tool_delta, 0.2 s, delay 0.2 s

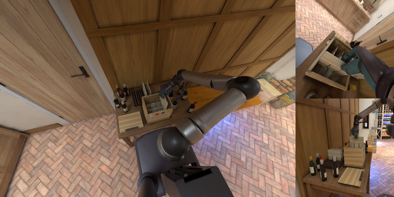R 136 705 484, 0 100 0, -96 0 -26, 2, tips 15 37 124, 24 54 125, 6 54 125, -10 42 56, -22 42 51. Base. Camera 991, 0 84 55, 100 0 0

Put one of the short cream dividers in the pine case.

R500499593500499500499t501511497i499494498m500494498r499500501l501499501 B500500500
